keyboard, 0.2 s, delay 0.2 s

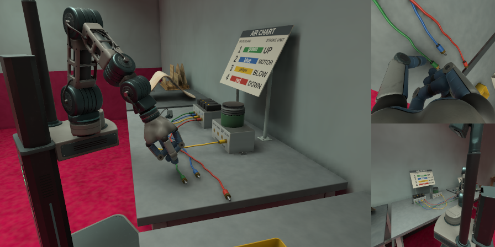R -37 360 717, 44 90 -6, 28 -20 -94, 13, tips 0 -34 157, -16 0 128, 0 -2 148, 23 0 96. Base. Camera 420, 0 31 95, 100 1 0

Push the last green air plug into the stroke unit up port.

> z9 index 7 0 7 middle 0 9 3 ring -2 0 4
